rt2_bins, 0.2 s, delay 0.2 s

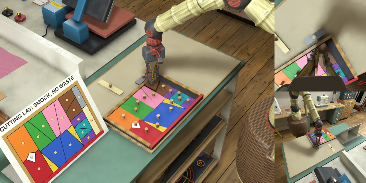R 635 150 66, 0 0 -100, -44 -90 0, 13. Base. Camera -300 1231 1354, 50 -52 -69, -73 -69 -1

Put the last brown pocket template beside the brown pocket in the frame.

0 126 130 127 128 128 128 255 128 128 128
